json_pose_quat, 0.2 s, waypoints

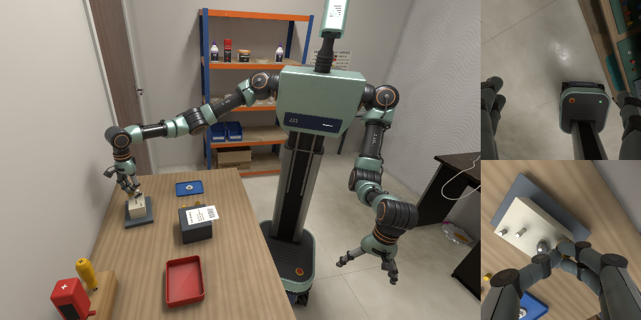R 480 -660 106, 0 0 -100, -16 -99 0, 0, tips 0 -8 144, 12 5 145, -12 7 144. L 551 229 85, 0 0 -100, 0 -100 0, 126, tips 0 75 145, 12 -74 147, -12 -74 147. Base. Camera 1087 -51 724, -83 -21 -52, -28 96 5
{"right": {"position": [0.480, -0.660, 0.106], "rotation": [0.002, -0.997, 0.081, 0.001], "gripper": 0.000, "thumb": [0.000, -0.008, 0.144], "index": [0.012, 0.005, 0.145], "middle": [-0.012, 0.007, 0.144]}, "left": {"position": [0.551, 0.229, 0.085], "rotation": [0.001, -1.000, 0.000, 0.001], "gripper": 0.126, "thumb": [0.000, 0.075, 0.145], "index": [0.012, -0.074, 0.147], "middle": [-0.012, -0.074, 0.147]}, "base": [0.000, 0.000, 0.000]}

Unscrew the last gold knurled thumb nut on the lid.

{"right": {"position": [0.479, -0.662, 0.099], "rotation": [-0.001, -0.998, -0.067, -0.001], "middle": [-0.012, 0.007, 0.145]}, "left": {"position": [0.552, 0.229, 0.084], "rotation": [0.000, -1.000, 0.000, 0.001]}}
